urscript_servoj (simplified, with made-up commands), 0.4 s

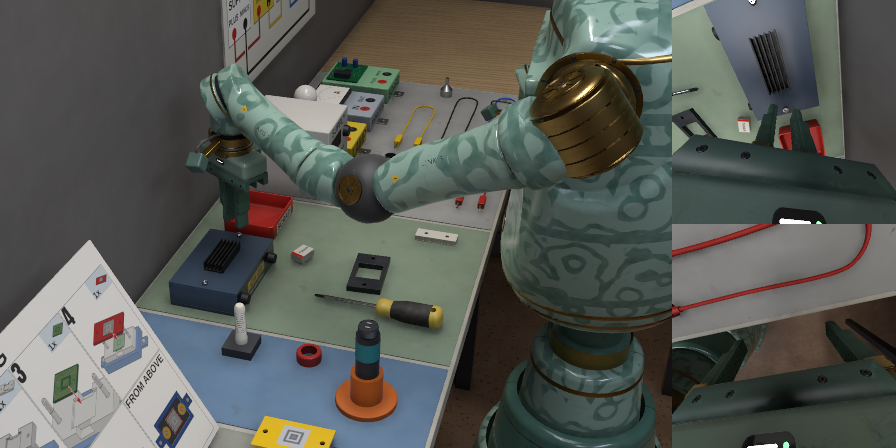R joints -28 -6 35 139 145 135 101, 148 -368 -8, 0 0 -100, 0 -100 0, 110. L joints 60 -9 -32 53 68 -130 139, 569 38 89, 1 0 -100, 87 -50 0, 20. Torso joints 359. Base. Camera 56 1288 900, 23 -82 -52, -96 -27 1
right: servoj([-0.4945, -0.1022, 0.6141, 2.4233, 2.5272, 2.3644, 1.7639])
right: rq_move(0)
left: servoj([1.0413, -0.1541, -0.5537, 0.9281, 1.1820, -2.2719, 2.4179])
left: rq_move(209)
set_torso([0.359])
set_base([0.000, 0.000, 0.0000])

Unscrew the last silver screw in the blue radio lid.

left: servoj([1.0590, -0.0834, -0.5998, 1.0024, 1.3307, -2.3618, 1.6356])
